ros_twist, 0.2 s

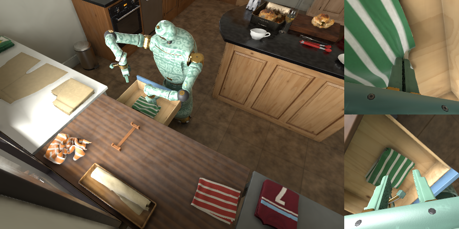R 530 -173 919, 1 0 -100, -62 -79 -1, 40. L 453 29 660, -17 12 -98, -81 54 21, 2. Base. Camera 1254 669 1920, -50 -29 -81, -52 85 2

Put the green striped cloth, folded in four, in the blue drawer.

right_twist: {linear: {x: -0.039, y: -0.070, z: 0.022}, angular: {x: 0.00, y: -0.01, z: -0.68}}
right_gripper: {position: 0.040}
left_twist: {linear: {x: -0.005, y: 0.006, z: 0.027}, angular: {x: 0.21, y: 0.33, z: 0.00}}
left_gripper: {position: 0.000}
cmd_vel: {linear: {x: 0.000, y: 0.000}, angular: {z: 0.00}}
